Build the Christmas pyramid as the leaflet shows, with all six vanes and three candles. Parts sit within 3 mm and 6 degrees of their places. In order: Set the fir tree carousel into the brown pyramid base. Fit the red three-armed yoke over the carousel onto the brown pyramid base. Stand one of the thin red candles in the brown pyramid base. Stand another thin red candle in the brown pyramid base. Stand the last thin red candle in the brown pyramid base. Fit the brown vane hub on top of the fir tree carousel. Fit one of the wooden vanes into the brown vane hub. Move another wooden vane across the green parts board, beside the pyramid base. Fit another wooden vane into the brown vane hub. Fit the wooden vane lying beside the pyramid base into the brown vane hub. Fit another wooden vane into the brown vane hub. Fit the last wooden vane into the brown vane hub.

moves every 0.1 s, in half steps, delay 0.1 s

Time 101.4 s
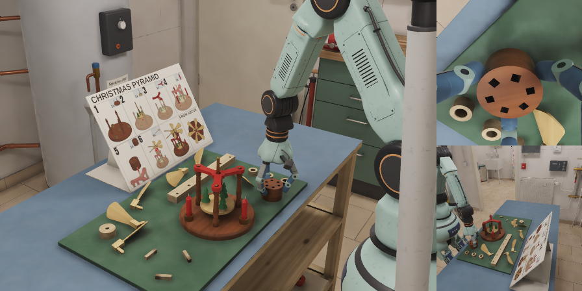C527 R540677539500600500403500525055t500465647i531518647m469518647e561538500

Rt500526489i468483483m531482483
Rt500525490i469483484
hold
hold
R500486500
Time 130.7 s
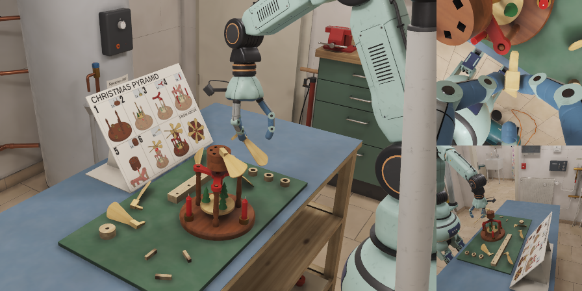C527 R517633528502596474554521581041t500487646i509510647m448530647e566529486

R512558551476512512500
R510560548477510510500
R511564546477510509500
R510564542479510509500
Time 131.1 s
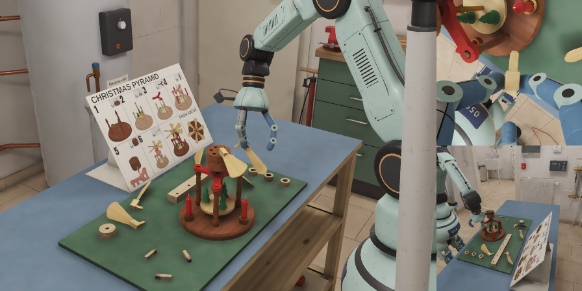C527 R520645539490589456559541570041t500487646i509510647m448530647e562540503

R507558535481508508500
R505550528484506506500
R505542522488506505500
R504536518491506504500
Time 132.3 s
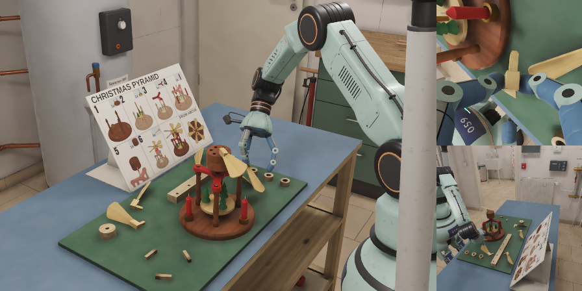C527 R522665550479577439560559554041t500487646i509510647m448530647e560561525

R492524500
R484524498
R477518494
R473516493
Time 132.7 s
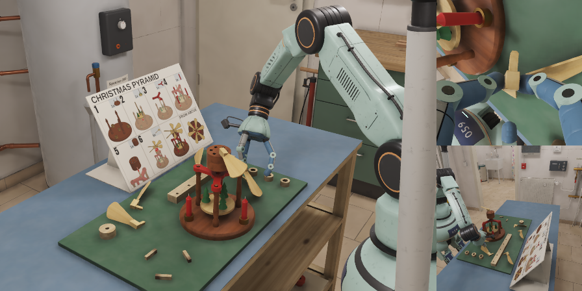C527 R520669550478576439561559553041t500487646i509510647m448530647e559563526

R473518493
R475520492
R476520488
R479520486
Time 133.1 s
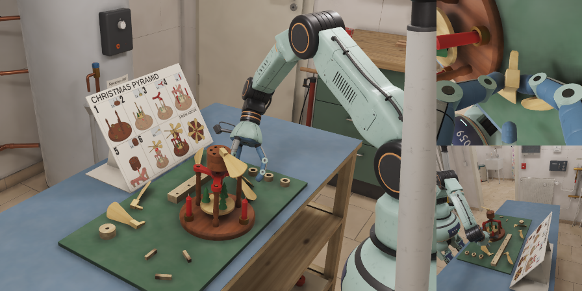C527 R515673548478577439561559553041t500487646i509510647m448530647e556567526

R481522487
R483522487
R483520487
R490512491
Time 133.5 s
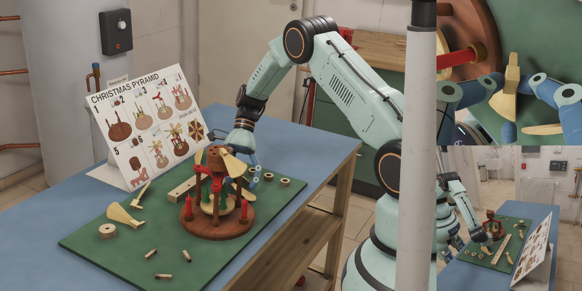C527 R510678545478577439561559553041t500487646i509510647m448530647e553569526

hold
hold
Rt500496499i503502500
hold
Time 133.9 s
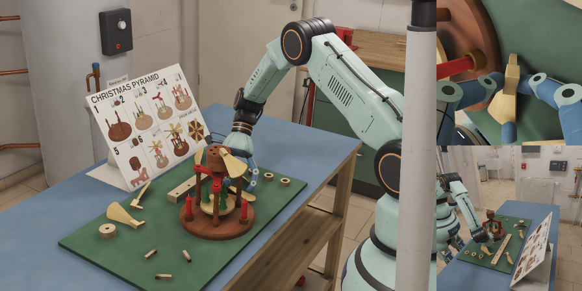C527 R509679544478577439561559553041t500487646i509510647m448530647e552570526

Rt500496499i503502500
Rt500495500i503502500
Rt500495501i504500500
Rt500497501i505500500
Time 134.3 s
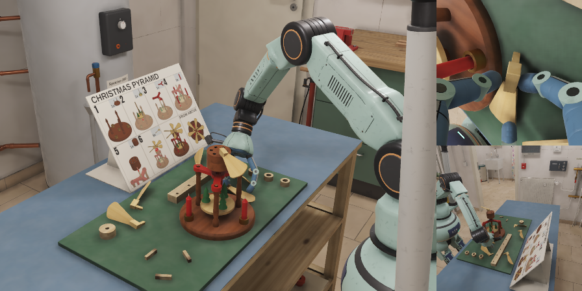C527 R509679544478577439561559553047t500482645i512512647m448530647e552570526

Ri504499500
hold
hold
R502492507
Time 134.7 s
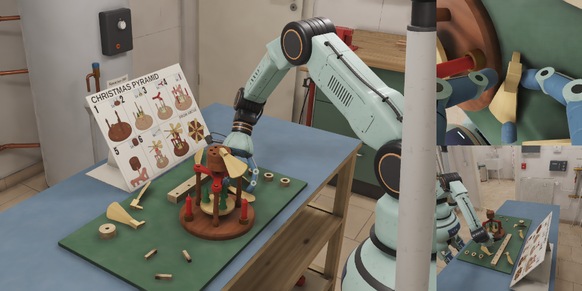C527 R509679544478577439561559553051t500479646i517511647m448530647e552570526

R505484514i501500500
R506478518
R506476518
R505484512
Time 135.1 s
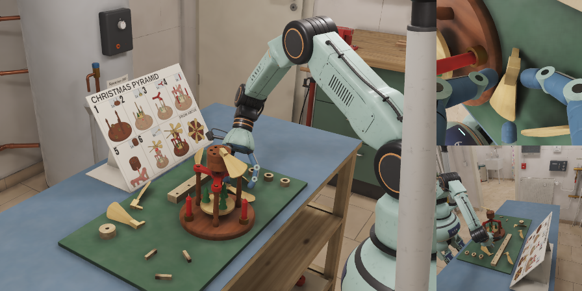C527 R510676546478577439561559553052t500479646i518511647m448530647e553569526

hold
hold
hold
R507494514506520493500
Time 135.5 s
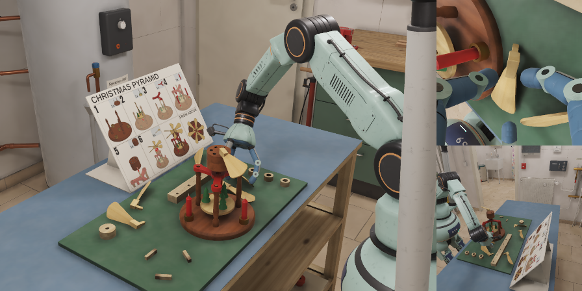C527 R511674548478577439561559553052t500479646i518511647m448530647e554569526

R515486529512544487500
R523482545517566482500
R529486557522578481500
R527494555519574484500
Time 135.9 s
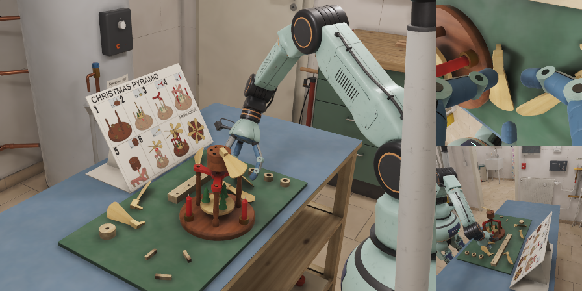C527 R513672554469583453579549536052t500479646i518511647m448530647e558561524

R522502543513562491500
R515506531509548496500
R510508523507536498500
R508508519506530500500
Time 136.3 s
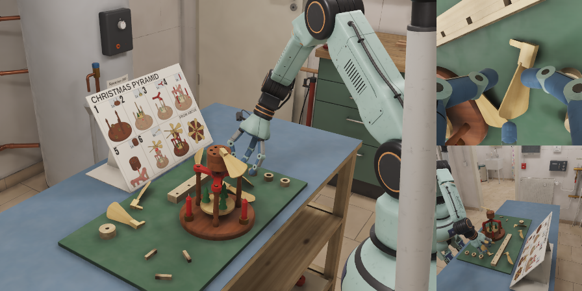C527 R518672565460589479591540499052t500479646i518511647m448530647e563553520

R508506517506528500500
R506504510502516499500
hold
hold
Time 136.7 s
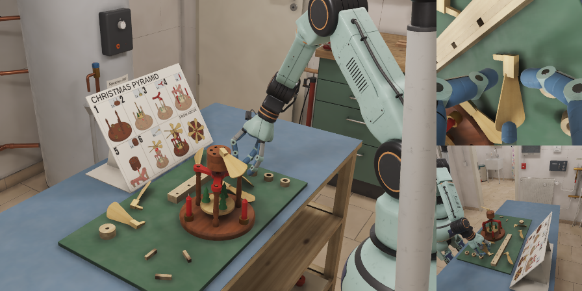C527 R520673568458590490590540483052t500479646i518511647m448530647e564551519

hold
R496512493
R491524485
R488522482
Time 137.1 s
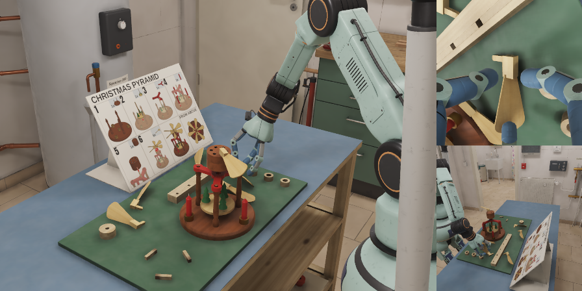C527 R519674568458590490590540483052t500479646i518511647m448530647e564552519

R486514484
R484510483500496500500
R483510485500492500500
R489508493500492500500
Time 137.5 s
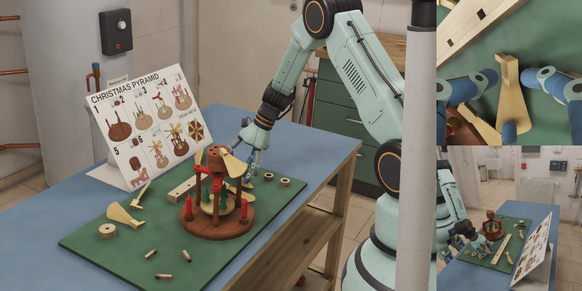C527 R516678564458590490590540484052t500479646i518511647m448530647e562553519

hold
R500500500
hold
hold
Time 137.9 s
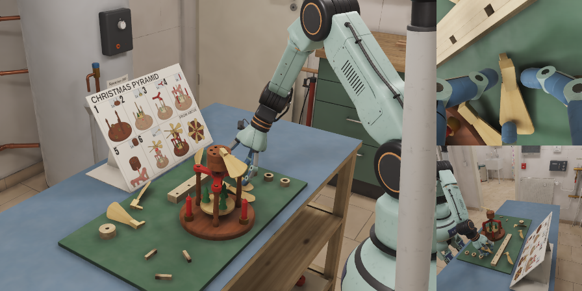C527 R515679563459590488591540487052t500479646i518511647m448530647e561554519

Rt500504501i497498501
hold
Rt500505500i497498500
Rt500504499i495497499
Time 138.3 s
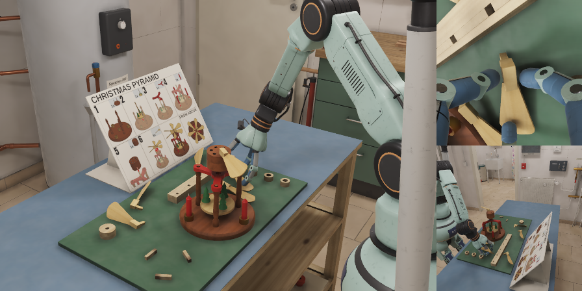C527 R515679563459590488591540487049t500482647i517510647m448530647e561554519

Ri495497498
Rt500502500i495497499
Rt500503500i495496498
Rt500504499
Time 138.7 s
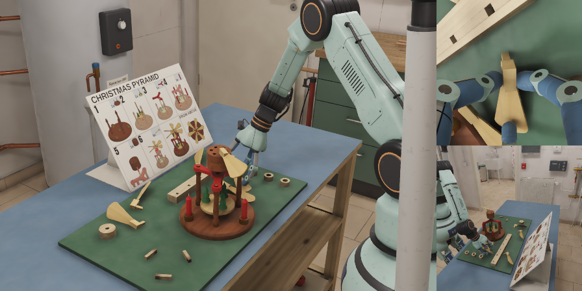C527 R515679563459590488591540487044t500485647i512508647m448530647e561554519

Rt500505499i495495498
Rt500506498
Rt500506498
Rt500506497
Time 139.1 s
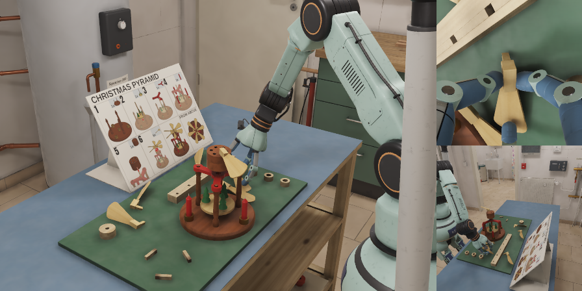C527 R515679563459590488591540487042t500486647i512508647m448530647e561554519

hold
R500498500
R500492500
R500486500
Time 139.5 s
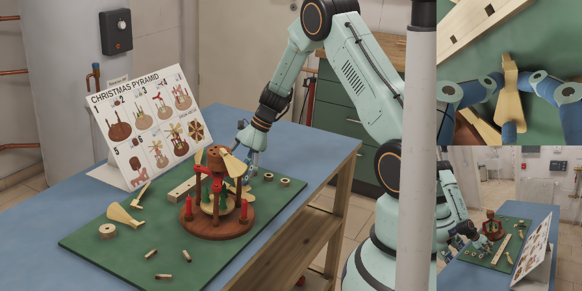C527 R515679563459590488591540487042t500487647i511508647m448530647e561554519

R501480498
R500472500
R500470500
R500482500
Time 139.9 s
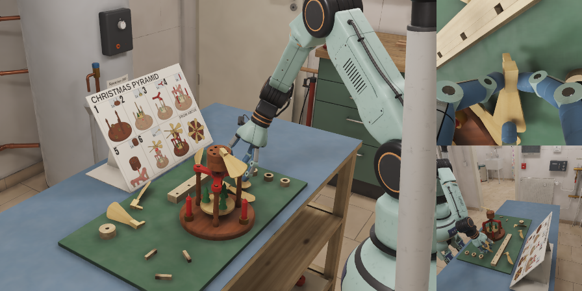C527 R515675563459590488591540487042t500487647i511509647m448530647e562551517

R500494500
hold
hold
R499480489510482501500
R495458480522462502500
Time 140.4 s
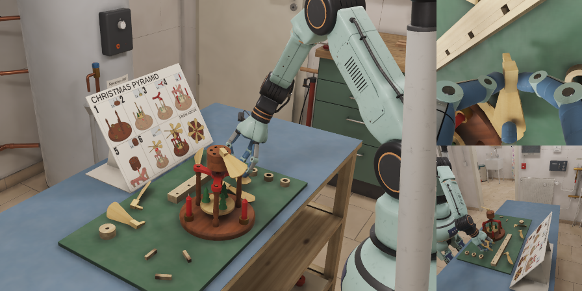C527 R515672563459590488591540487042t500487647i511509647m448530647e562550516

R492438469530442504500
R489428462536428503500
R486424459541422502500
R484426457539422502500
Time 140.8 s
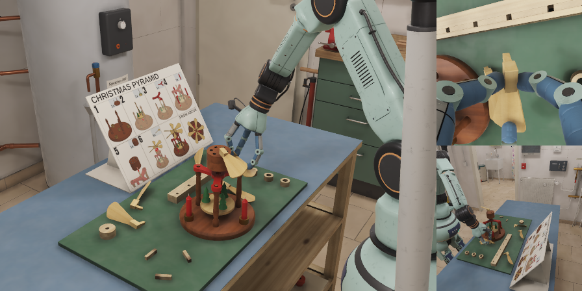C527 R513660557461592492586539533042t500487647i511509647m448530647e564540506

R485430455537420499500
R482434456538420497500
R482440456538418497500
R482444456536420497500
